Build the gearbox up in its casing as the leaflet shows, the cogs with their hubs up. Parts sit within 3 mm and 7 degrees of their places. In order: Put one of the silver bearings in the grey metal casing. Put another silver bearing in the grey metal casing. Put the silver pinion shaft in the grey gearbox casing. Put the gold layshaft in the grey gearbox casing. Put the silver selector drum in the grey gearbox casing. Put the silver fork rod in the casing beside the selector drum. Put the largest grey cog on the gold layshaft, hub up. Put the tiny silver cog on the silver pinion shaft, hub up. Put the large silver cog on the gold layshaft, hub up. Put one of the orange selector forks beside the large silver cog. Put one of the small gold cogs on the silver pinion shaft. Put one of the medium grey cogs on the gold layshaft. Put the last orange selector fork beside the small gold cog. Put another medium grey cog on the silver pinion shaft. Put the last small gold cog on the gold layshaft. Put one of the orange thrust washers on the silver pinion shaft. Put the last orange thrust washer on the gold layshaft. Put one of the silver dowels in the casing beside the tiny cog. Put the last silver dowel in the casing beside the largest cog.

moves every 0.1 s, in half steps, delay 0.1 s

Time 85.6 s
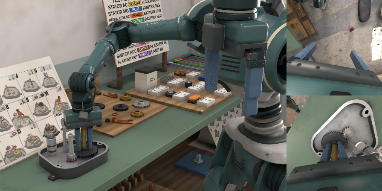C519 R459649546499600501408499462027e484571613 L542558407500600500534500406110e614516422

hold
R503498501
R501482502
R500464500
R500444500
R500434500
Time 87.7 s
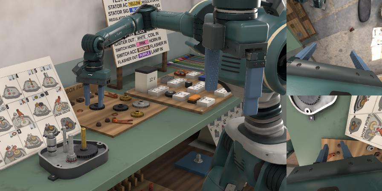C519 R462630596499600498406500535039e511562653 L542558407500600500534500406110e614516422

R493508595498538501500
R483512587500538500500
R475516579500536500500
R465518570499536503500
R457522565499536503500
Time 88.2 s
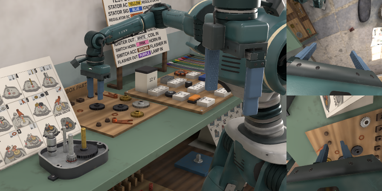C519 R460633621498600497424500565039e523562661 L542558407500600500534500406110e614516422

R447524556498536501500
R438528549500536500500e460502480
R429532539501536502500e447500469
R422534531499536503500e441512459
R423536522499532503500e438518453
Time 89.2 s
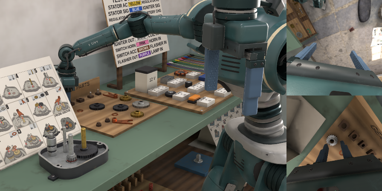C519 R428649636494600498466500594039e501568644 L542558407500600500534500406110e614516422

R500518496
R499512498
hold
R500502500
hold
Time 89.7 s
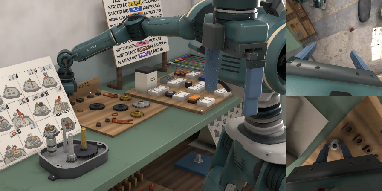C519 R427653634494600498465500594039e500569642 L542558407500600500534500406110e614516422

hold
hold
R500500500500500500461
hold
hold
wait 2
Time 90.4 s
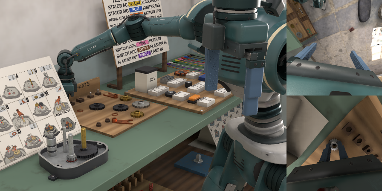C519 R427653635494600498465500594024e500569642 L542558407500600500534500406110e614516422

hold
R502494506500502500500
R507486517500506500500
R512478536500512500500
R518474557500522500500
R524474559500526500500
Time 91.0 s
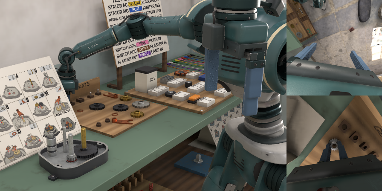C519 R429650638494600498469500595023e502568645 L542558406500600500534500406110e614516422

R525478546500524500500
R528480517500520500500
R535478490500520500500
R545472463500522500500
R554466442500524500500
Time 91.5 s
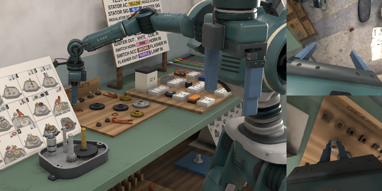C519 R436644646493600500490500600023e511564653 L542558407500600500534500406110e614516422

R554460425500520500500
R547456412499516498500
R537454408
R527454405
R519452402500498500500
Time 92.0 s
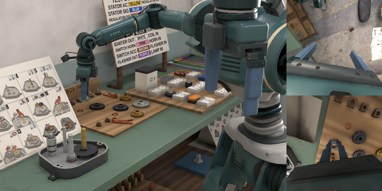C519 R449634626493600501507499600023e518562658 L542558407500600500534500406110e614516422

R515452402500496500500
R515452402500494500500e462486474
R515452403e460482469 Le502496499
R517452401500496500500
R517452401499494498500
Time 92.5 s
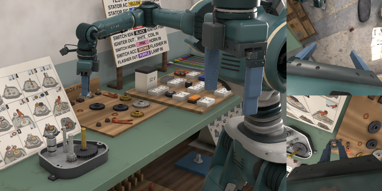C519 R454621599492600501504499600023e510559652 L542558407500600500534500406110e614516422

R515452402497494499500
R512458407498494501500
R508476413500492500500e454486445
R501498416500488500500e454490439
R491520413500482500500e457496435
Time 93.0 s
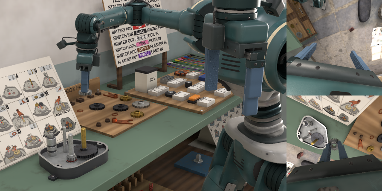C519 R457610574493600500498499600023e497555639 L542558407500600500534500406110e614516422

R485538409500476500500
R480544407498474501500
R481546404498474501500
R484544416500478500500
R488536432500482500500
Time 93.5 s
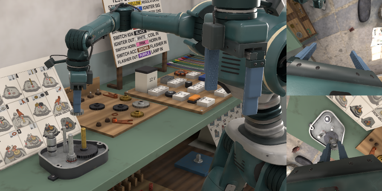C519 R453619549493600499477499597023e485558618 L542558407500600500534500406110e614517423

R491526450498486501500
R494518468498490501500
R494510481
R497506486500496500500
R499504492
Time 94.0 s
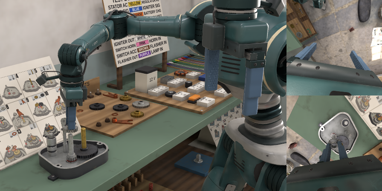C519 R451626536493600498466500594023e482561606 L542558407500600500534500406110e614517423

hold
hold
hold
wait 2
R500500500499500503500
R498502501500500504500
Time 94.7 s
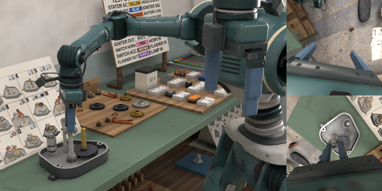C519 R451626535493600498465499594023e482562605 L542558406500600500534500406110e614517423

R498504501500500504500
R500504500500500504500
R500504500
R500504500499500503500
R500504500
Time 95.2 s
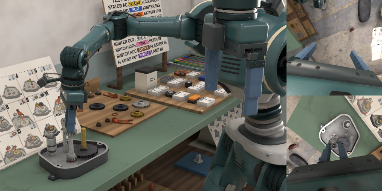C519 R450627535489599498465499594023e482562606 L542558407500600500534500406110e614517423

R500504500
R500504500
hold
R500502500
hold
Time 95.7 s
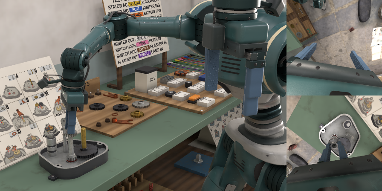C519 R450628536489599497465499594023e482562606 L542558407500600500534500406110e614517423

hold
hold
R500512500
R499528498
R499540498
R499546498
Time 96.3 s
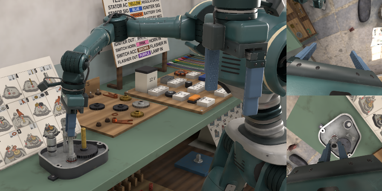C519 R450631535489599497465499594023e482564606 L542558407500600500534500406110e614517423

R500548500
R500544500
R500532500
R500520500
R500510500
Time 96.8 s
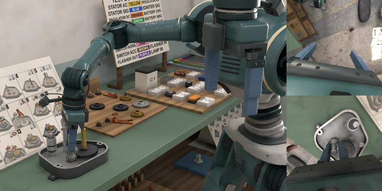C519 R450643535489599497465499593023e482569604 L542558407500600500534500406110e614517423

hold
hold
hold
R500500500499500498510
R500500500499500498509
R500500500
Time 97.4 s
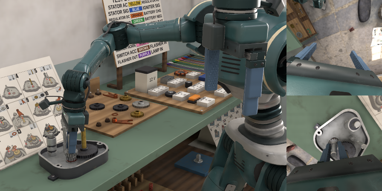C519 R450644535489599497465499593027e482570604 L542558407500600500534500406110e614517423

hold
R500490500
R500472500
R500452500
R500434500
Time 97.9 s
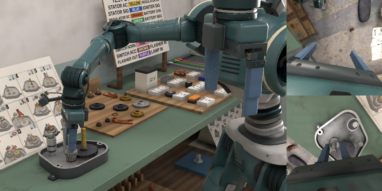C519 R450640535490599497464499593032e482569605 L542558407500600500534500406110e614517423

R504428511
R508434527
R519456548502500499500
R527484569
R534506585501500497506e527494584
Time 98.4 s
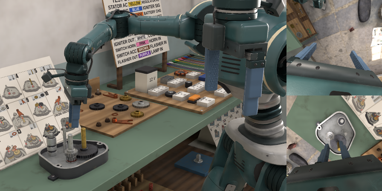C519 R453625541489599497465499594032e483562612 L542558406500600500534500406110e614517423

R538516597e538498590
R541518602501500497500e547502591
R542520606500500496500
R541520602500500496500
R541520604503500497500
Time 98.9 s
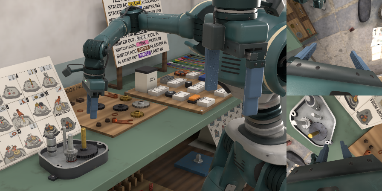C519 R464629570492600497465500594038e495561637 L542558407500600501534500406110e614517423

R543518601503500497500
R543518601
R541520604501500497500
R541520604501500497500
R541518604500500496500
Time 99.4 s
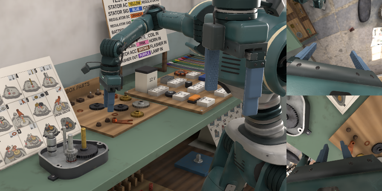C519 R475634594494600498465500594038e517563657 L542558407500600500534500406110e614517423

R541518604
R541518602503500497500
R540518600e589494525
R541518604501500497500e591496518
R543518601501500497500e586496511
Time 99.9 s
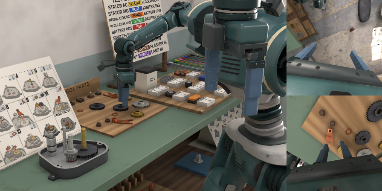C519 R487639625497600499464500593038e543561668 L542558406500600500534500406110e614517423

R541518602501500497500e579492505
R541520602501500497500e569492500
R539518598501500497500e557494497
R537516593501500497500
R530520576
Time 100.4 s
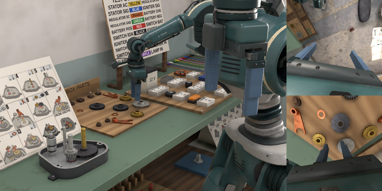C519 R497644650499600499464501593038e564559669 L542558406500600500534500406110e614517423

R521528554
R513530532502500499500
R505530513
R501524502
R500516500
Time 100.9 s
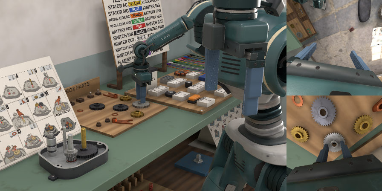C519 R503652663500600500464501593038e567558669 L542558407500600500534500406110e614517423

R500508500
hold
hold
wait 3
R500500500500500500462
hold
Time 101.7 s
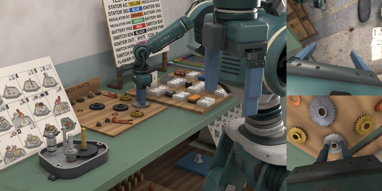C519 R503653663500600500464500593038e566558669 L542558407500600500534500406110e614517423

hold
hold
hold
hold
R499492498e506506500
R499478496
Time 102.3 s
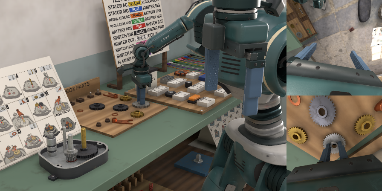C519 R503653663500600500464500593024e566558669 L542558407500600500534500406110e614517423

R496468484
R492466464
R485470441
R479474420
R476474408e465512503
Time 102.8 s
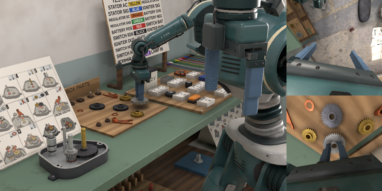C519 R501646655500600500464500593024e566558669 L542558407500600500534500406110e614517423

R476474402
R475472400
R476472397
R477474399
R475474400
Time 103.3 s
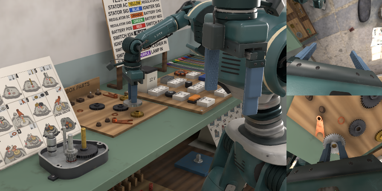C519 R494639629500600500464500593024e553560669 L542558407500600500534500406110e614517423

R473474399
R473474401
R473474399
R471474400
R467476401e399498446
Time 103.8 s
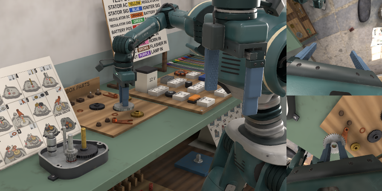C519 R487633602500600500464500593024e527562663 L542558407500600500534500406110e614517423

R463478403e403492440
R460480406e413494433
R459480407e420496429
R453480404e423492421
R450482408e433492417
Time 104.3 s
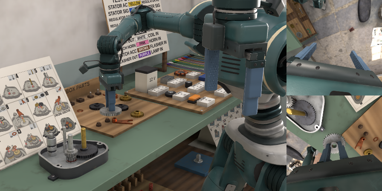C519 R478627579500600500464500593024e502562645 L542558407500600500534500406110e614517423

R449484409e442492413
R446484412499500503500
R451488425
R462494442
R474504463
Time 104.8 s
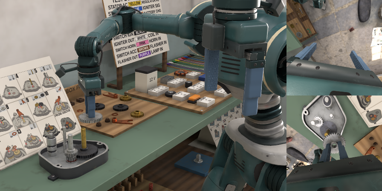C519 R463623552500600501464499593024e487560622 L542558406500600500534500406110e614517423

R486512480
R493514492
R497512499
R500508500
hold
